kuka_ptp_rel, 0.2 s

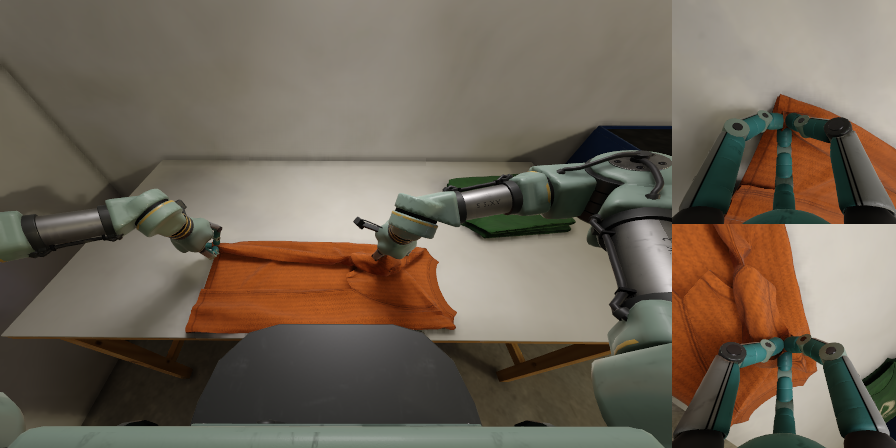R joints 92 36 -108 126 -148 91 -59, 465 -134 885, 36 1 -93, 59 -78 21, 2, tips 0 -9 144, 8 4 144, -8 6 144. L joints 90 65 -111 112 -136 68 9, 502 359 850, 35 0 -94, 81 -50 30, 2, tips 0 10 143, 7 -3 143, -7 -4 143. Torso joints 358. Base. Head 0 48. Camera 104 1 1391, 67 0 -74, 0 -100 0

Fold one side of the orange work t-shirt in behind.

R: PTP_REL {A1 -1.29, A2 -0.29, A3 -0.77, A4 0.16, A5 -2.17, A6 0.35, A7 1.88}
R: GRIP(11.8)
L: PTP_REL {A1 -0.73, A2 0.18, A3 0.03, A4 0.33, A5 -1.20, A6 -0.64, A7 1.09}
L: GRIP(9.4)
